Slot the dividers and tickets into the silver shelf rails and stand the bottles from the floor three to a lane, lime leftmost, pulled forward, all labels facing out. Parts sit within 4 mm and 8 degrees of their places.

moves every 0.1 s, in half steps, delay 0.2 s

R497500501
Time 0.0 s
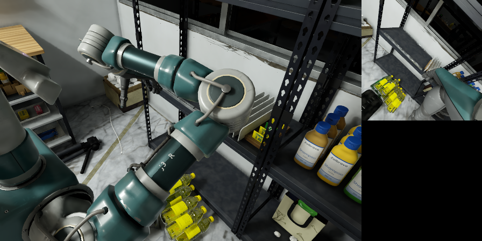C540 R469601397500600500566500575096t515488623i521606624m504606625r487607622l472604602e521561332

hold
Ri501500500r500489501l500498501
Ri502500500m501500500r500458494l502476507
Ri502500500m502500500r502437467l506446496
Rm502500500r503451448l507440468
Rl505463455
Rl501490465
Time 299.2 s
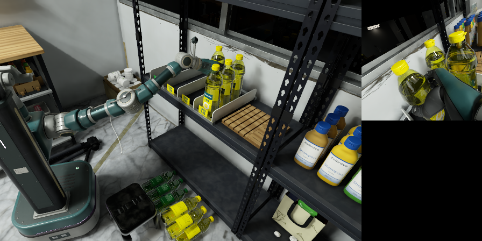C540 R551636523545548575586498450060t514509625i520584625m504584625r486581622l472582609e442654464

Rt500499500i500501500m500501500r500501500
Rt500499500m500501500r500501500l500502500
Rt500499500i500501500m500502500r500502500l500503500
Rt500499500i500501500m500502500r500502500l500503500
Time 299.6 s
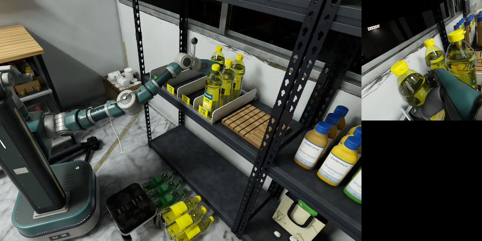C540 R551637522545548575586498450066t514506625i520586625m504586625r486583622l472583609e443654463

Rt500496500i500505500m500506500r500507500l500507499
Rt500493500i500509500m500509500r501512500l500511497
Ri501509500
Rt501497499i501504500m500503500
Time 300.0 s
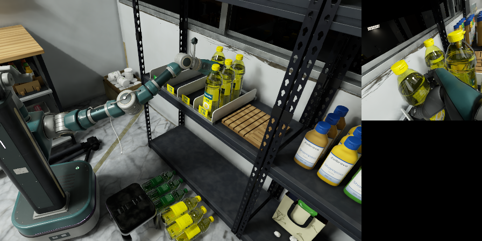C540 R551637522545548575586498450073t514503625i520591625m504591625r486588622l472590609e443654463

Ri500499500
Ri500498500
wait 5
R498500499
hold
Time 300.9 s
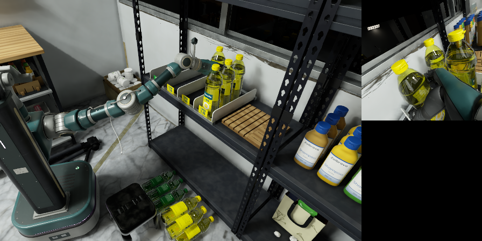C540 R551637522545548575586498450082t515499624i521595626m504596625r487596622l472596606e443654464

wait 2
R496500500t500503500r500498500l500499501
R497500501t500510501i500497500m500498500r500495500l500496502
Rt500506500i500496500m500495500r500496500l500492503
Rt500508500i500491500m500490500r500492500l500489502
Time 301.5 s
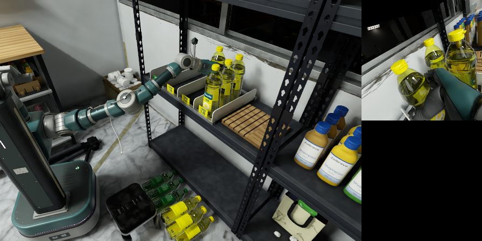C540 R551637522545548575586498450081t515499624i521595626m504596625r487595622l472596606e443654464

Rt500510500i500489500m500488500r500489500l500489501
Rt499500500i500489500m500488500r500489500l500496500
Rt500509500i500497500m500499500r500498500l500503500
Rt501526497i500491500m501497499l500504500
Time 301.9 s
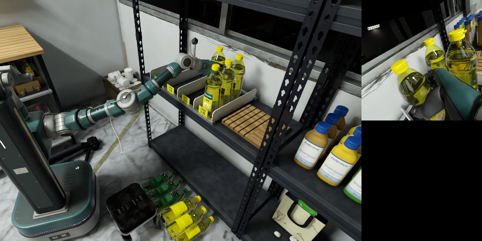C540 R552637523545548575586498450065t515507625i521587626m504587625r487584622l473582609e443654464

Rt503541492i499485499m501494499r500503500
Rt503540491i499481498m500490498r501495499
Rt503539490i499478497m500486498l500498500
Ri500477497l500497500
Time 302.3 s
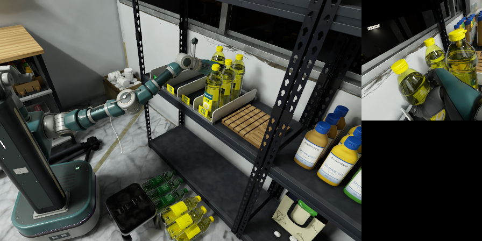C540 R551637523545548575586498450062t515510624i521587626m504588625r487585622l473586609e443654464

R497496498r500494500
R497492498
R496486500500498500500
R492484502501496498500
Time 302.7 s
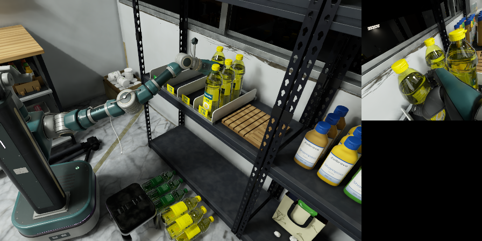C540 R552637523545548575586498450060t515511624i521586625m504587625r487583622l473583609e442653465

R491490499t503537491i500480498m501488498
R492498498t505535492
R493504496i500481498
R494504499t504526496i500486499m500491499r501496500
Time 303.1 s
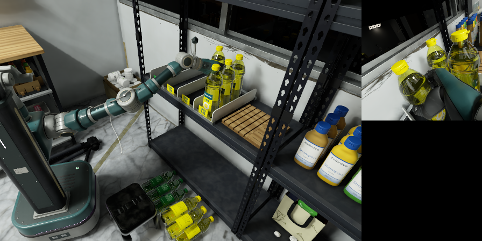C540 R552636524543548576587498451060t513511624i521586625m503587625r487584622l473583609e442653465

Rt500509500i500495500m500497500r500499500
Rt499500500i500501500m500501500r500501500
Rt499499500m500501500r500501500l500502500
Rt499499500i500501500m500502500r500502500l500503500
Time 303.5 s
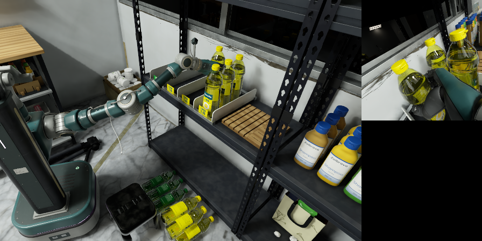C540 R551637523544548576587498451063t514509625i521587625m504588625r487584622l473583609e443654464

Rt499499500i500501500m500502500r500502500l500501500
Rt499495499i500504500m500505500r500506500l500503500
Rt501489499i500509500m500511500r500511499l500507498
Rt501490500i499509500m500511500r500510500l500508498
